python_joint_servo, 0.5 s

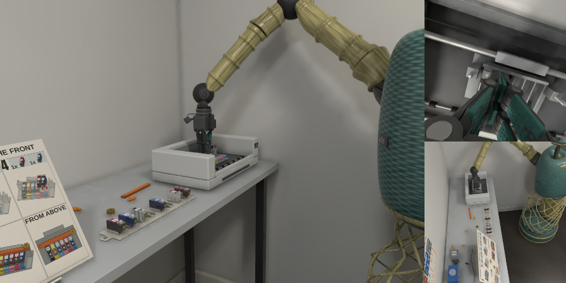R joints 141 31 2 101 143 42 -143, 725 -442 99, 1 1 -100, -44 -90 -1, 0. Torso joints 595. Base. Camera 574 926 409, 8 -98 -20, -100 -8 -2
arm.servo_j([2.454, 0.537, 0.030, 1.767, 2.489, 0.733, -2.503])
arm.gripper.move(0.000)
torso.move(0.595)
base.move(0.000, 0.000, 0.000)

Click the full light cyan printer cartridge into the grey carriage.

arm.servo_j([2.532, 0.587, 0.131, 1.770, 2.398, 0.872, -2.400])
arm.gripper.move(0.032)
